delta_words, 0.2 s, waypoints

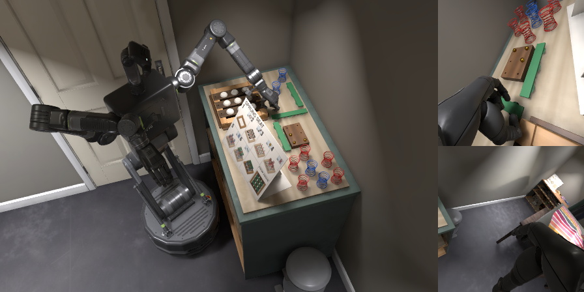R -307 1144 783, 0 100 0, 66 0 -75, 96, tips 15 -12 123, 21 106 124, 4 106 125, -13 107 122, -28 104 102. L 165 1513 1413, 0 100 -1, -87 1 50, 16, tips 17 -26 106, 17 -69 108, 7 -44 73, -10 -40 64, -21 -39 58. Base. Camera 1607, -6 79 61, 100 8 0

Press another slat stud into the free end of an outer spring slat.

R right 1 L right 32 down 3 near 56 cw 5 open 1t500499500i500500500m500500502r500500501l500500501
